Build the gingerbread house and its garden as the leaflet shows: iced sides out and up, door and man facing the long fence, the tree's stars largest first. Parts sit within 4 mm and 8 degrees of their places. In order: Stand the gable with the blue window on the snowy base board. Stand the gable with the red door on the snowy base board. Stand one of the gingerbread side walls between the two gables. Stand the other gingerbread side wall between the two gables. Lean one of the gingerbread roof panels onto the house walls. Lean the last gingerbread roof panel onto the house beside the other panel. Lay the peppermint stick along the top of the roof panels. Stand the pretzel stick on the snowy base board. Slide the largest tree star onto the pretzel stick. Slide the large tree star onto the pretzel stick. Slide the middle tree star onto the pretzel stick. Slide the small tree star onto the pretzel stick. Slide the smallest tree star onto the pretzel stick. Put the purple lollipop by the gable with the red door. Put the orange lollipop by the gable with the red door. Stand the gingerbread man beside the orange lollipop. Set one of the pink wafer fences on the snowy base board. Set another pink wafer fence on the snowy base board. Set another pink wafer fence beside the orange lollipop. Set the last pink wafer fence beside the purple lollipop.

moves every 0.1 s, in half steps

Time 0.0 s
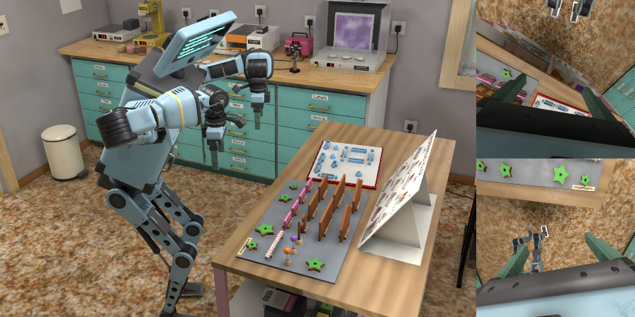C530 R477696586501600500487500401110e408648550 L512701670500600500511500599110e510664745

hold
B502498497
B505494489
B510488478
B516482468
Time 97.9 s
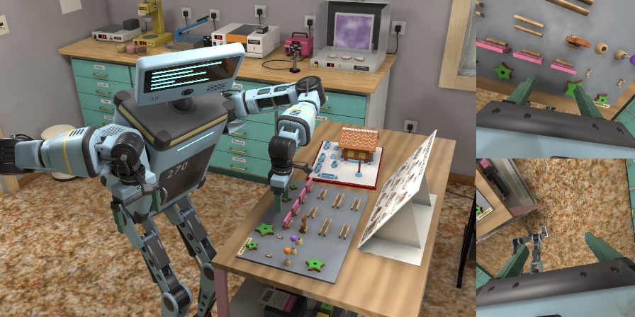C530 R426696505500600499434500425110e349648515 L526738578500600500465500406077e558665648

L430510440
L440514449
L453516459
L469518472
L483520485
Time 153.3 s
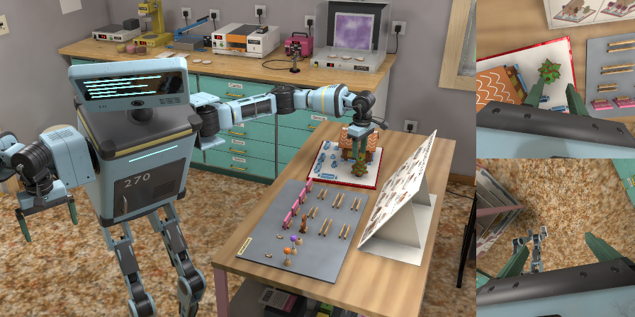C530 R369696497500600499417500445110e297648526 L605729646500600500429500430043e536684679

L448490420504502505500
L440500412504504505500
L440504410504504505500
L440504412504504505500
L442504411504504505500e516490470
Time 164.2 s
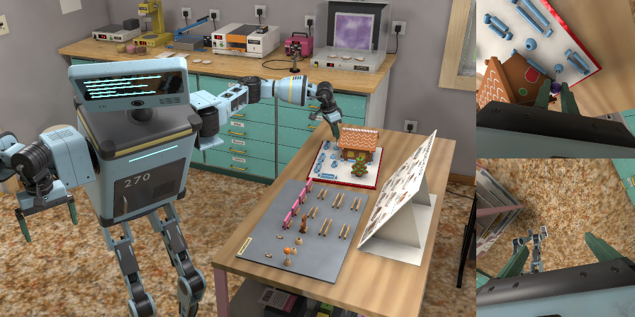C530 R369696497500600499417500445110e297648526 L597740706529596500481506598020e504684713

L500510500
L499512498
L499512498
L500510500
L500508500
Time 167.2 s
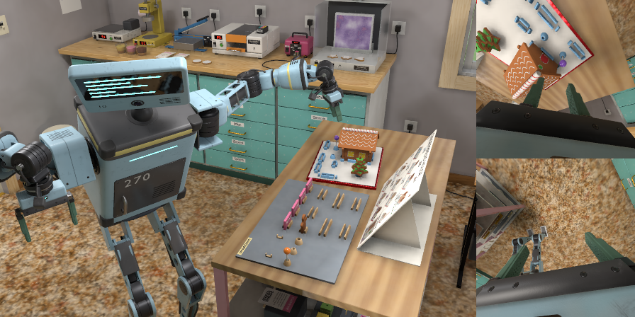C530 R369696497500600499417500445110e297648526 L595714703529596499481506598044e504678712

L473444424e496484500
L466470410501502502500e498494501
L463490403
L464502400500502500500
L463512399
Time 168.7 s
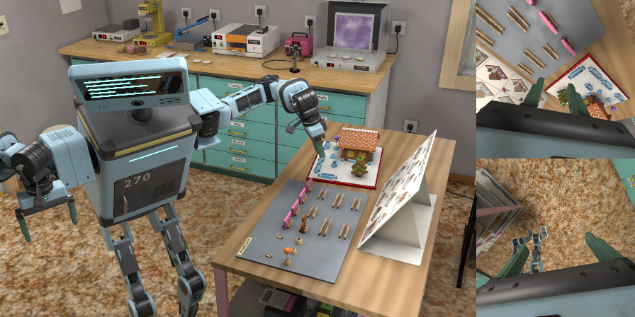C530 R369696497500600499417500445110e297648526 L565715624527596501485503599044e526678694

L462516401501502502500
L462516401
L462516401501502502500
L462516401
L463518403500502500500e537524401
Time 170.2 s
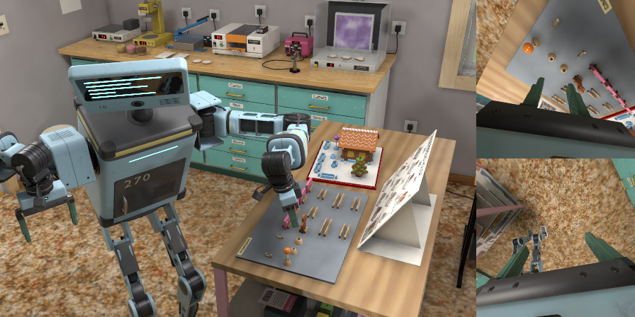C530 R369696497500600499417500445110e297648526 L533728542525597503489500599044e542685614

L470518421
L476522436500502500500
L485522459
L491522478
L496516491
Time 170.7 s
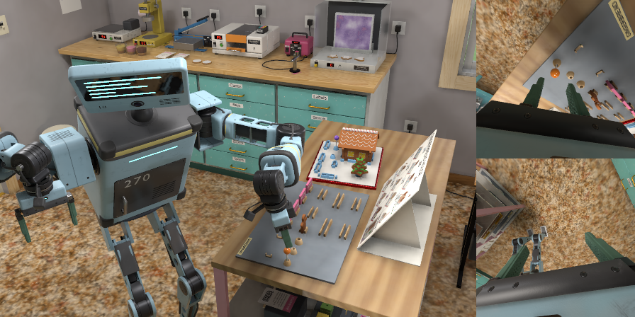C530 R369696497500600499417500445110e297648526 L527734527524597503490500599044e535687599

L499508498
hold
hold
hold
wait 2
L500506500
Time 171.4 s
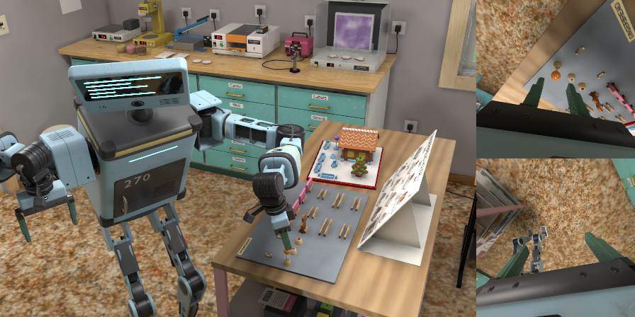C530 R369696497500600499417500445110e297648526 L527735527524597502490500599044e535688599

L501514502
L501526502501500502500
L500534500
L500534500
L500528500498500501500
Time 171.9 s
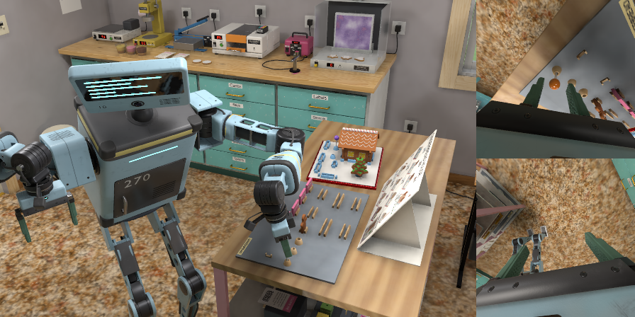C530 R369696497500600499417500445110e297648526 L527743527524597503490500599044e535691599

L500518500
L500508500
L500502500
L500502500500500500460
L500500500500500500460
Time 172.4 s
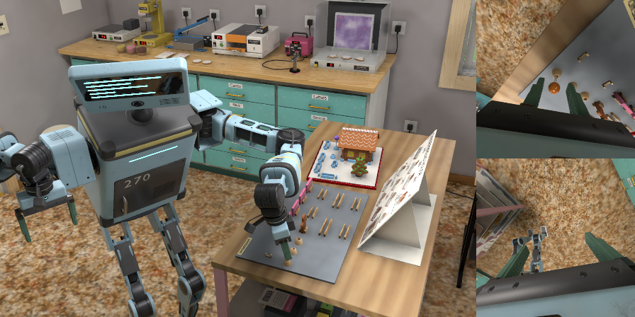C530 R369696497500600499417500445110e297648526 L527745527523597502490500599036e535692600

L500500500500500500460
L500500500500500500471
hold
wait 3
L500492500
L500486500
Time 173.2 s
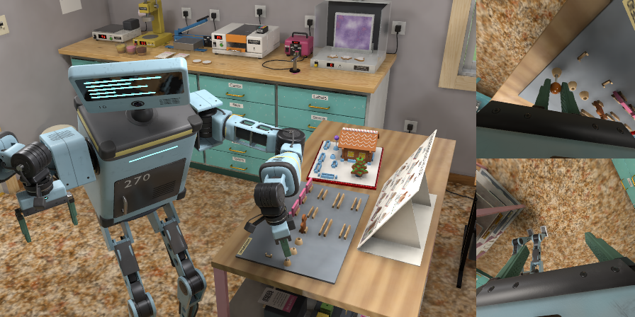C530 R369696497500600499417500445110e297648526 L527743527523597502490500599020e535692600

L500476500
L501466502
L502452506
L507442517
L516440545
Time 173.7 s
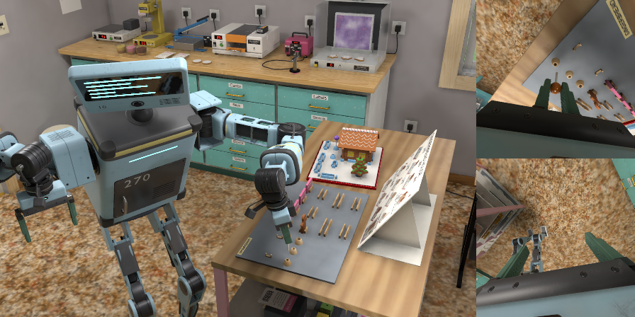C530 R368696497500600499416500445110e297648526 L528731530524597502490501599020e536687601

L528444573e530462568
L537460591500498500500e532458589
L539476596
L539490601503498501500
L539494601503498501500
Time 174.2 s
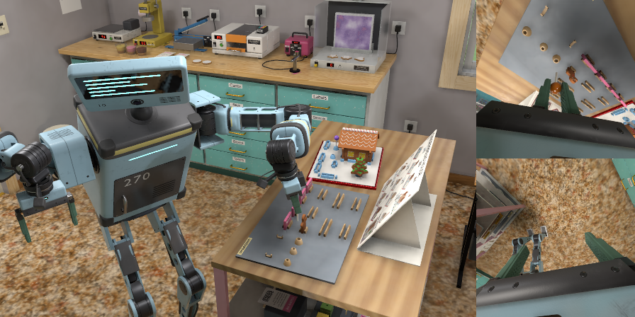C530 R369696497500600499416500445110e297647526 L539723555524597502489501599020e544680625

L539496601
L539498601503498501500
L539498601
L539498601500496500500
L539498601
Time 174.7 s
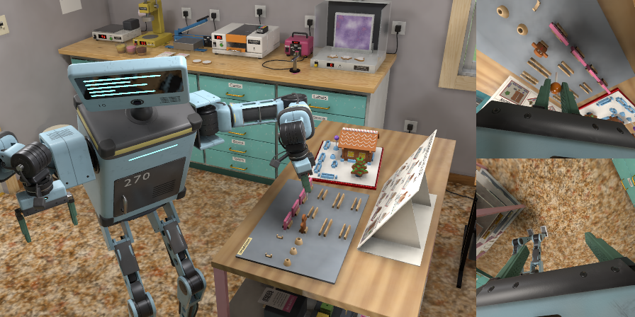C530 R369696497500600499417500445110e297647526 L549723583523597503487501599020e545682655

L539498601502498499500
L539498601
L541498600
L541498600501498502500
L539498601e453506580
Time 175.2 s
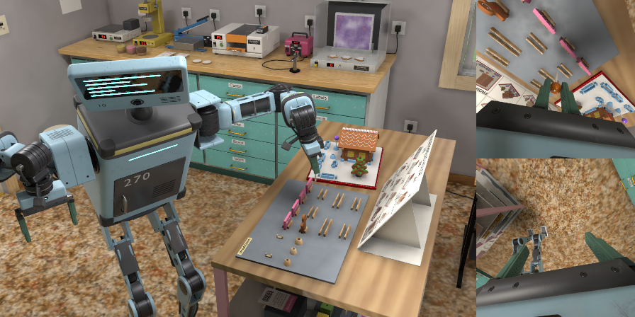C530 R369696497500600499417500445110e297647526 L561722611522597503486500599020e535683681

L539498601502498499500e451510576
L539496601502498499500e451510565
L539496601
L539500601500498500500
L539498601502496499500
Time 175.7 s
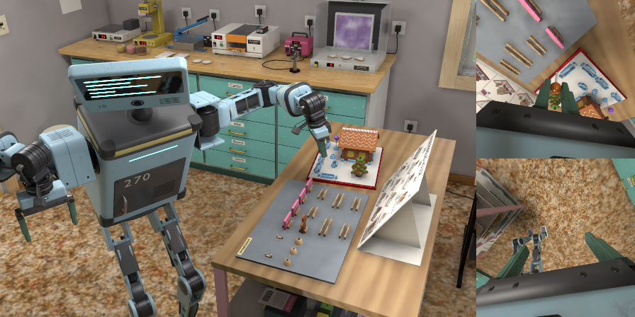C530 R369696497500600499417500445110e297648526 L571722640522597504484500599020e521685700

L541498600e459504536
L541498600e463508530
L539498601500498500500e464506528
L539502601e467504524
L539510601502498499500e476504516
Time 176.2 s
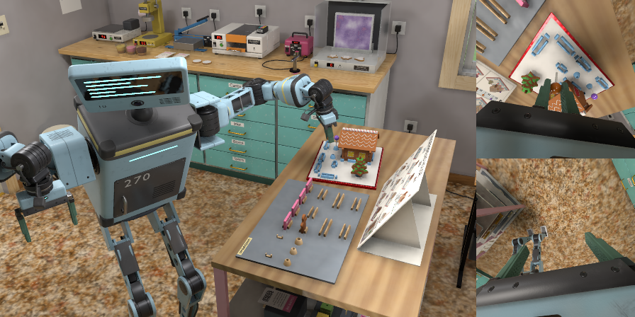C530 R369696497500600499417500445110e297648526 L582722667522597504482500598020e510686709

L537520597e481502512
L534530588502498499500e483502511
L526538569e490506506
L519546546
L510544524
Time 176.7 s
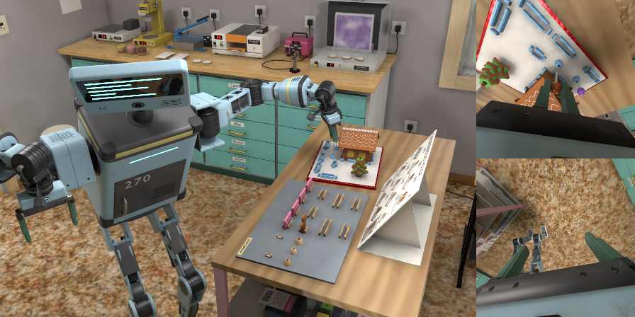C530 R369696497500600499417500445110e297649526 L590732686522597505481499598020e507687711

L504532509
L499522503
hold
L499502498
hold
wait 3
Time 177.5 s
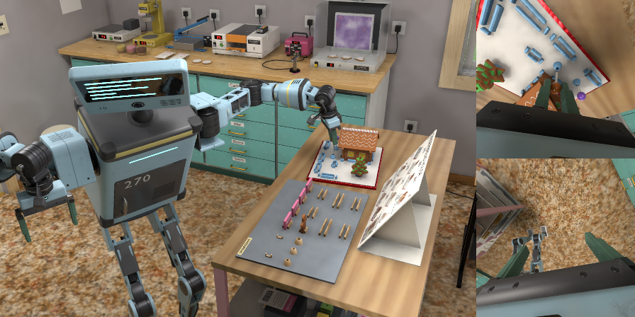C530 R369696497500600499417500445110e297649526 L590736687523597505481499598020e506687711

L500502500498500501500
L500504500
L498506501496500502500
L498508501
L499510503498498501500
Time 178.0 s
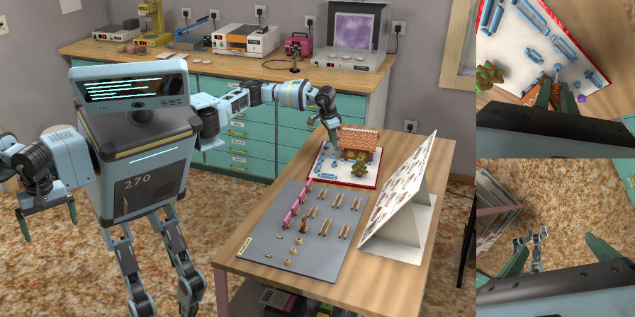C530 R369696497500600499417500445110e297649526 L590738687522598503481501598020e506688711

L498510501
L498510501498500501500
L500510500
L500510500
L500510500
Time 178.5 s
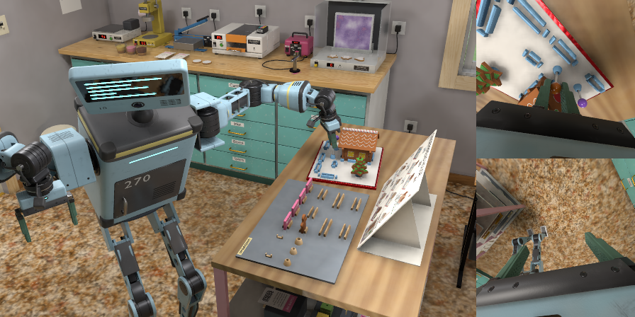C530 R369696497500600499417500445110e297649526 L590740687521598502481502598020e505688712

L500510500
L499512498
L499510498
L500510500
L500508500
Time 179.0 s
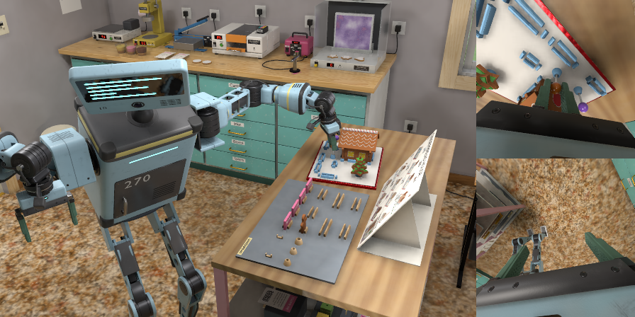C530 R369696497500600499417500445110e297649526 L590743687521598503481502598020e505688712

hold
hold
hold
L499500498500500500514
L499500498500500500512
L500500500
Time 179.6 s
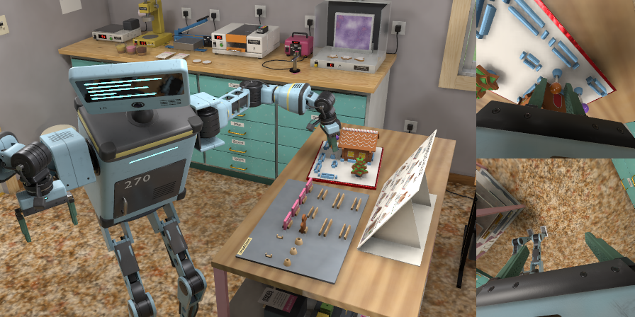C530 R369696497500600499416500445110e297649526 L590744687521598503481502598034e505688712

hold
hold
hold
L500492500
L500484500
L500474500e500502500
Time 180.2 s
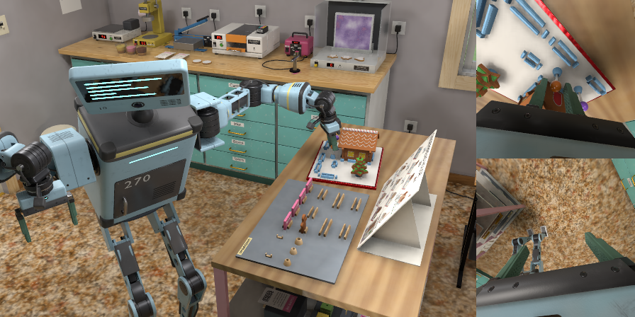C530 R369696497500600499417500445110e297649526 L590742687521598503481502598032e505688712

L499462498e502500499
L498446494e504492498
L495432487500498500500e505492496
L487426464499492503500
L479428439499486503500
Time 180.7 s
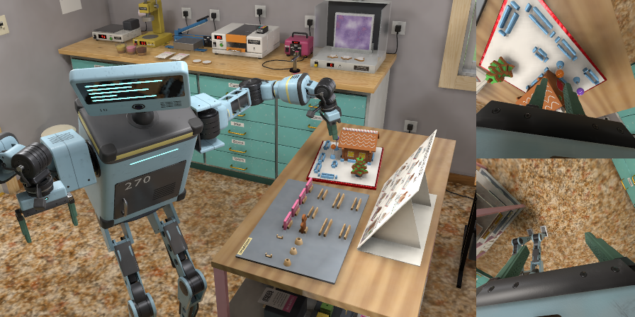C530 R369696497500600499416500445110e297650526 L588726683521598503478502598032e507686711

L471446419497480503500
L465474404498478505500e529498482
L463492399498478505500e534502477
L463504399495476504500e533500476
L461514399496476506500e537498470
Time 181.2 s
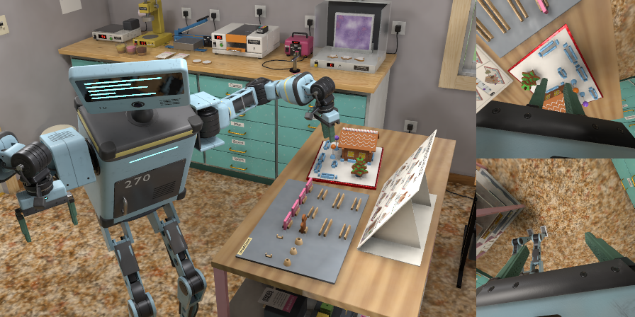C530 R369696497500600499417500445110e297649526 L578719658516599504458503591032e515685705

L462514397495476504500e538496467
L462514397495476504500e545500458
L460514397496478506500
L462514397496478506500
L462516397495476504500
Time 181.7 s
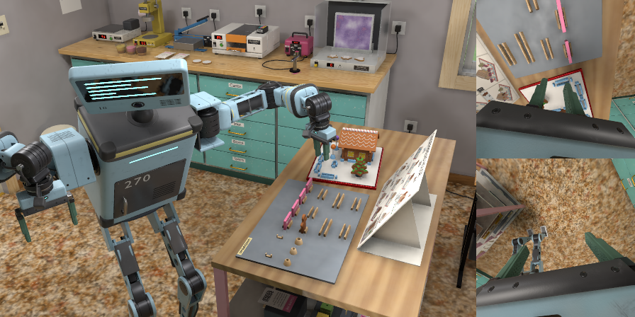C530 R369696497500600499417500445110e297649526 L568723629511599504439503579032e527684693

L462514397495476504500
L460514397496476506500
L460514397496476506500
L463514399495476504500
L463514399495478504500
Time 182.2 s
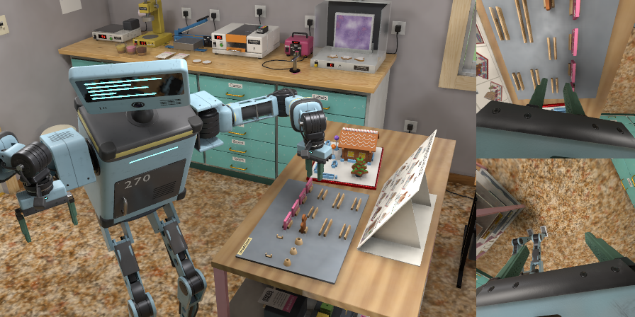C530 R369696497500600499417500445110e297649526 L557726601505600503423502563032e539685673

L462514397497478503500e533502411
L463514399497478503500e526500411
L464512402495478504500
L468516416495480504500
L475518433497484503500
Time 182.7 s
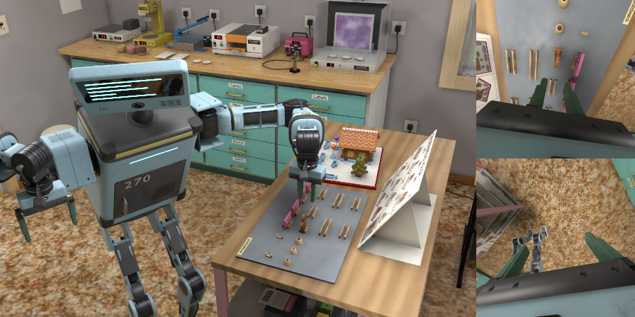C530 R369696497500600499416500445110e297649526 L547730574501600501411501546032e546686650

L484522455498490501500
L490524476498494501500
L496516491
L499506498
hold
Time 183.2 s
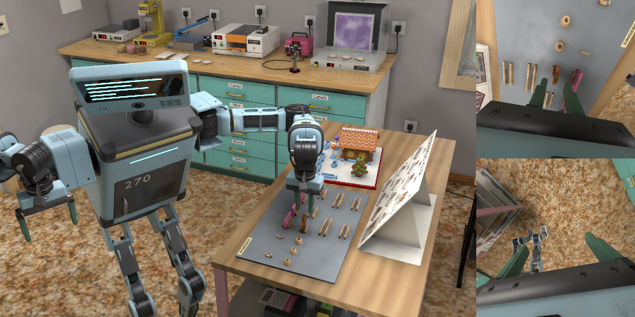C530 R369696497500600499417500445110e297649526 L544735567500600500409500541032e546688644

hold
hold
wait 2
L500508500
L500516500
L500528500
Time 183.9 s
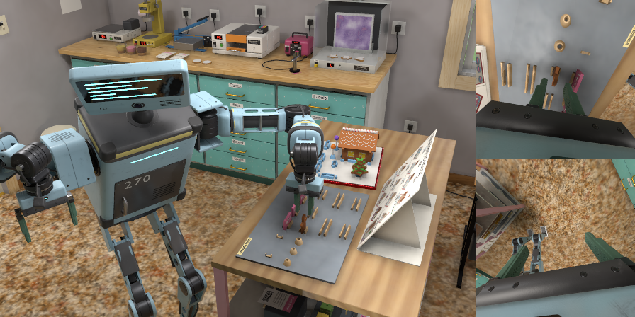C530 R369696497500600499417500445110e297649526 L544737567500600500409500541032e546689644

L502536499
L500536500
L500528500
L500518500
L500510500
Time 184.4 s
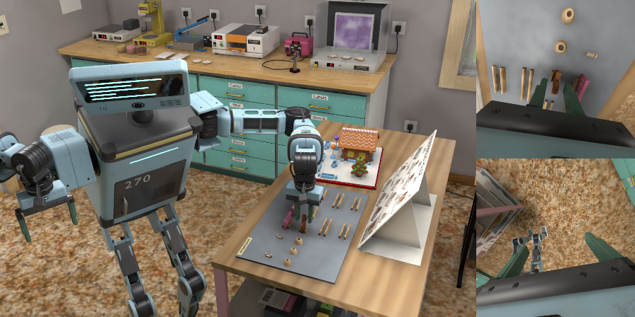C530 R369696497500600499417500445110e297649526 L545745567500600500409500541032e546691644

hold
hold
L500500500500500500468
hold
hold
hold
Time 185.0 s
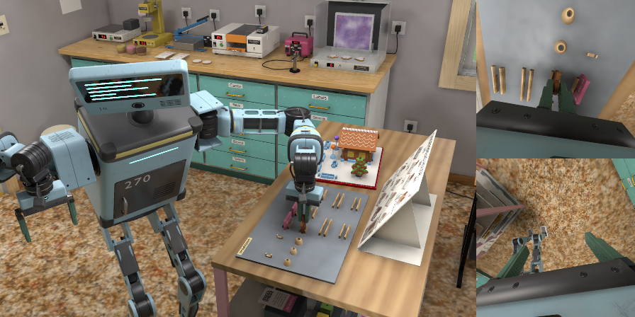C530 R369696497500600499417500445110e297649526 L545745567500600500409500541008e546691644

hold
hold
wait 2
L500482500
L502466504
L509460522
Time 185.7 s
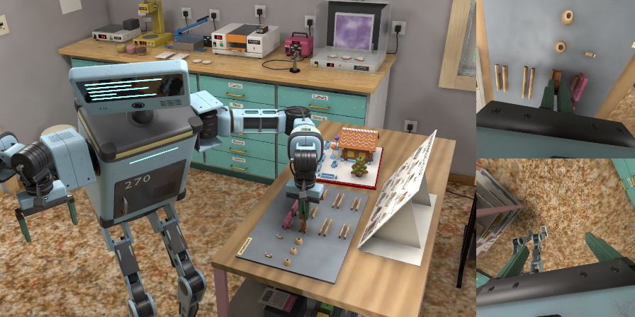C530 R369696497500600499417500445110e297649526 L545741567500600500409500541007e546690644

L518462544
L531470570500498500500
L539484590
L543494601501498502500
L542498602503496501500
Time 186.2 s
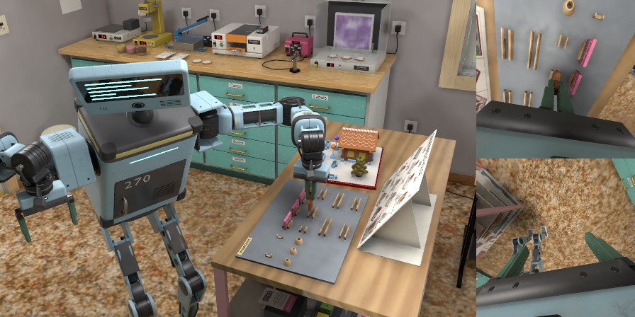C530 R369696497500600499417500445110e297649526 L553735587500600500408500540007e543688664

L543498601
L543498601500498500500
L543500601500498500500
L543500601502498499500
L543498601502496499500
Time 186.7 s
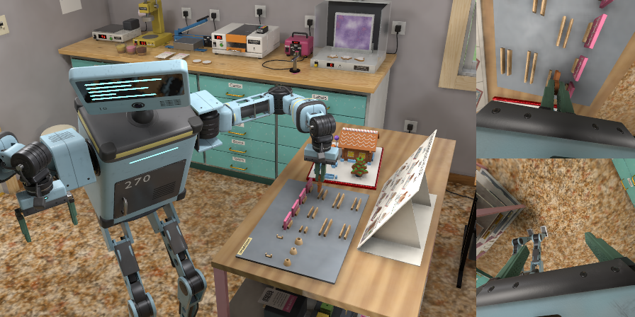C530 R369696497500600499416500445110e297649526 L565735616500600500407500538007e533685685

L542498602e461496557
L542498602500498500500
L543498601500498500500
L543498601502498499500
L543498601502498499500
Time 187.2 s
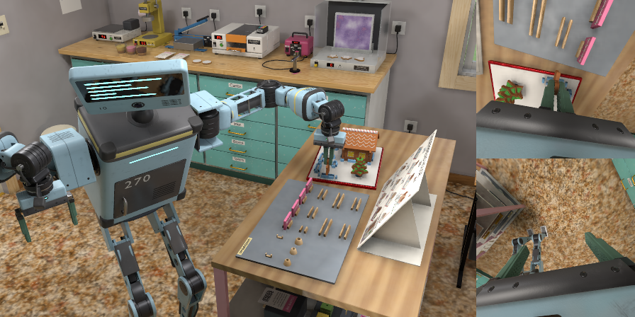C530 R369696497500600499417500445110e297649526 L577734644500600500406500535007e523683698

L543498599502496499500e479502522
L541500596e485502515
L536504583e487502512
L528508569500498500500
L519514546
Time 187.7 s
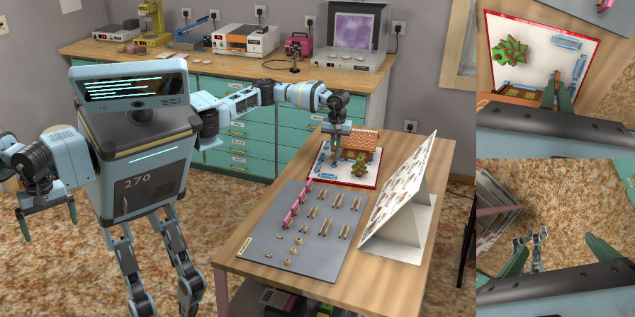C530 R369696497500600499417500445110e297648526 L588735668500600500406500533007e519683702

L511520528
L505514511502500499500
hold
L500500500
hold
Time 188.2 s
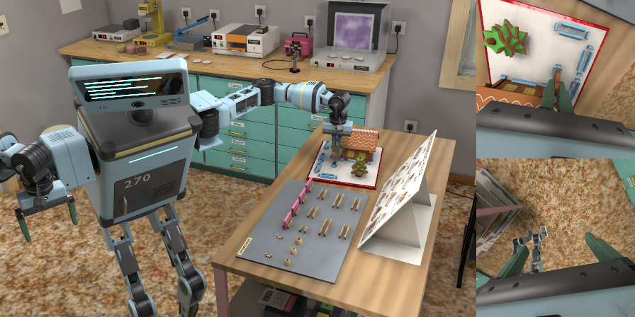C530 R369696497500600499417500445110e297648526 L589738672500600500406500533007e519683702

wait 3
L500502500
L498508501498500501500
L496510502
L496510502
L498512501
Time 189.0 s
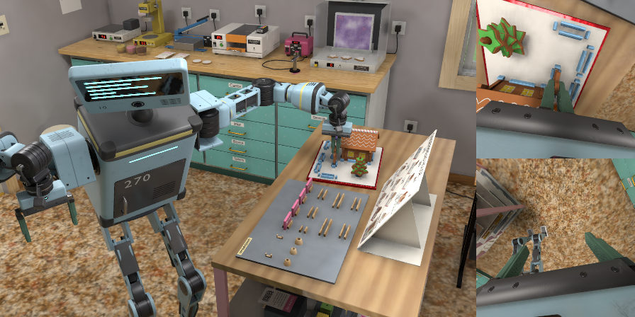C530 R369696497500600499417500445110e297648526 L589740672500600500406500533007e518683702

L500512500
L500510500
L499510498
L499512498
L500512500498500501500
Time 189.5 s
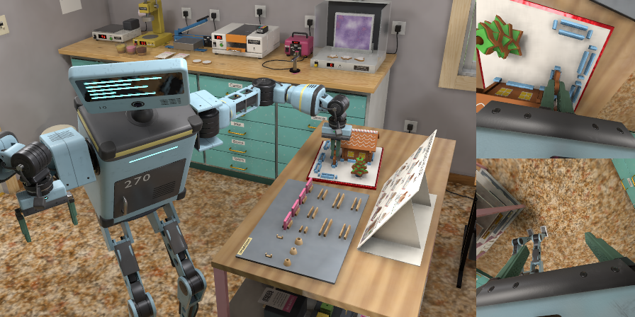C530 R369696497500600499417500445110e297648526 L588743672500600500406500533007e518683702

L500508500
hold
hold
L502500499500500500515
L502500499500500500513
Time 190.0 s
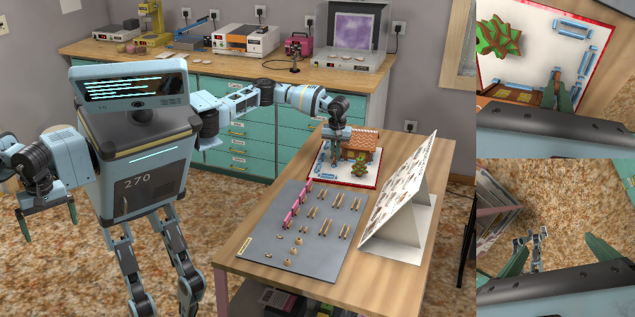C530 R369696497500600499417500445110e297648526 L589744672499600499406500533009e518683702

hold
hold
hold
hold
hold
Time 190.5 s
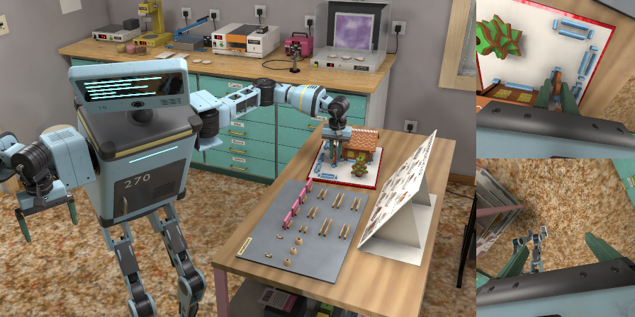C530 R369696497500600499417500445110e297648526 L589744672499600499406500533020e518683702

hold
hold
hold
L500492500
L499482498
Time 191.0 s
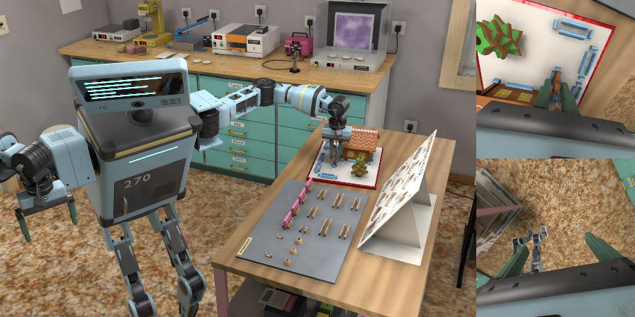C530 R369696497500600499417500445110e297648526 L589743672499600499406500533020e518683702

L499468498
L498460496500500500512
L488458477e500502500
L474462452500502500500e500502500
L460476430e500502500
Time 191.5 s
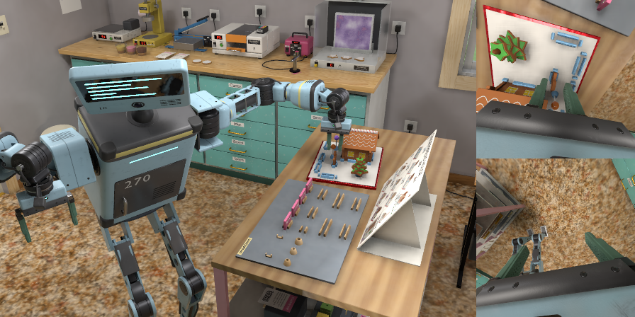C530 R369696497500600499417500445110e297649526 L586733666500600499406500533032e518683702

L450494415500502500500e505500496
L445504408e510502492
L444506406500504500500e514504488
L444508406
L446508405
